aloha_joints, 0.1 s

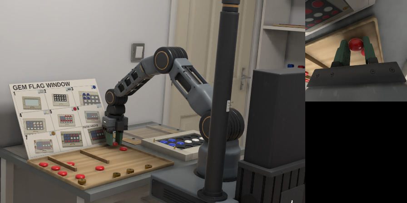R joints -2 46 83 0 51 10, 595 22 33, 0 0 -100, -14 -99 0, 31. Torso joints 471. Base. Camera -876 1197 561, 72 -67 -18, -67 -74 7
[-0.039, 0.811, 1.440, 0.006, 0.894, 0.176, 0.33, 0.471, 0.000, 0.000, 0.000]

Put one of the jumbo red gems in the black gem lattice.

[-0.021, 0.745, 1.447, 0.006, 0.953, 0.158, 0.28, 0.471, 0.000, 0.000, 0.000]
